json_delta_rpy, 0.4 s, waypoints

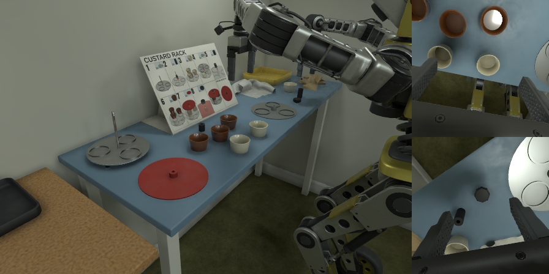R 385 -246 150, 0 1 -100, 32 95 1, 76. L 457 196 227, 0 0 -100, 0 -100 0, 110. Base. Camera -14 990 463, 55 -70 -46, -79 -62 0

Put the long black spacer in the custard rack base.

{"right": {"position": {"x": 36.4, "y": -77.0, "z": -22.9}, "rotation": {"roll": -0.3, "pitch": -0.3, "yaw": -10.7}, "grip": 0.66}, "left": {"position": {"x": 0.0, "y": 0.0, "z": 0.1}}}
